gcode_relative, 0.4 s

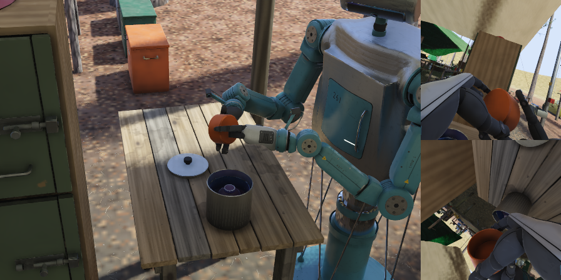R 512 -80 246, 50 71 49, 27 41 -87, 96, tips 15 -12 123, 21 105 125, 4 106 125. L 505 -51 256, 38 -88 -29, -89 -25 -39, 54, tips 15 0 125, 15 -93 126, 6 -45 62. Base. Camera 1117 1037 992, -39 -76 -53, -90 44 2

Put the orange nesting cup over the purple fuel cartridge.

T1 G91 G1 X-21.2 Y-40.2 Z-24.2 A-3.3 B-1.1 C0.0 S96.0
T2 G91 G1 X-5.7 Y14.5 Z3.5 A1.0 B0.2 C0.0 S38.8
